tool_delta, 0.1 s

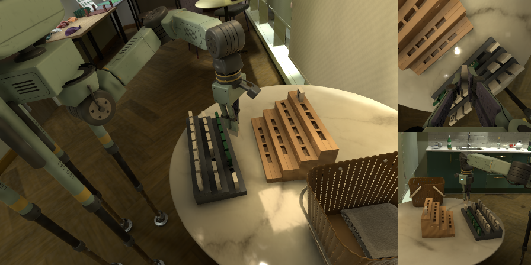R 22 423 504, -1 100 -1, -64 -1 -77, 11. Base. Camera 1346, -13 65 75, 98 19 0

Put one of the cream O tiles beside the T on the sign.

R523460486501500453489 B500500500
